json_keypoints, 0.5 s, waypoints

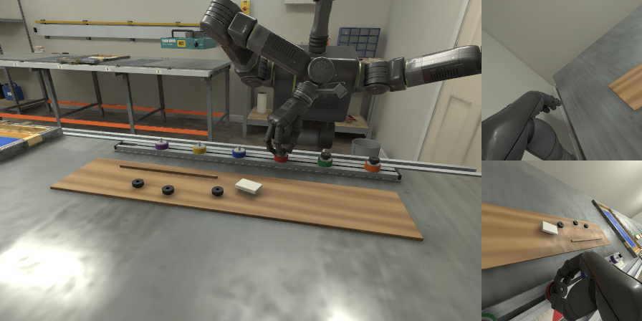R 474 -72 45, 0 0 -100, 65 -76 0, 21, tips 18 29 123, 25 61 125, 4 70 125, -10 43 56, -22 42 51. L 504 384 332, 0 -1 -100, -100 0 0, 96, tips 15 12 123, 21 -106 124, 4 -106 125, -13 -107 122, -28 -104 102. Base. Camera 1186 -51 337, -89 -17 -42, -20 98 2
{"right": {"points": [474.7, -71.7, 165.4, 460.8, -56.2, 45.4, 487.6, -87.8, 45.4], "thumb": [17.9, 29.1, 123.2], "index": [24.8, 61.0, 124.7], "middle": [4.4, 69.9, 125.3], "ring": [-10.3, 43.2, 56.0], "little": [-22.0, 42.1, 51.0]}, "left": {"points": [503.8, 384.4, 452.4, 445.7, 383.7, 332.4, 561.7, 383.8, 332.3], "thumb": [15.1, 12.0, 123.1], "index": [21.1, -105.7, 124.2], "middle": [4.0, -106.2, 125.3], "ring": [-12.5, -106.9, 121.5], "little": [-28.1, -104.4, 102.2]}, "base": [0.0, 0.0, 0.000]}

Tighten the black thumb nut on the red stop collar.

{"right": {"points": [472.5, -73.5, 165.7, 447.5, -71.4, 45.6, 497.7, -76.3, 45.7], "thumb": [15.3, 24.7, 124.3], "index": [23.4, 69.9, 125.5], "middle": [6.4, 70.4, 125.1], "ring": [-10.2, 41.2, 63.9], "little": [-21.5, 40.2, 58.1]}, "left": {"points": [503.5, 383.2, 452.9, 445.4, 382.6, 333.0, 561.4, 382.7, 332.9]}, "base": [0.1, 0.0, -0.001]}
